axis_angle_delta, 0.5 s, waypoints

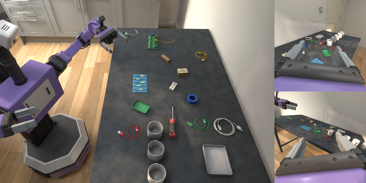R 363 -201 215, 69 72 -7, 69 -62 37, 94. L 486 310 242, 88 -47 -7, -48 -86 -21, 94. Base. Camera 889 -435 837, -24 61 -75, 93 37 0

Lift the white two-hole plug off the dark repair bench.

right position: 0.0 0.0 1.6
left position: 0.0 0.0 1.6
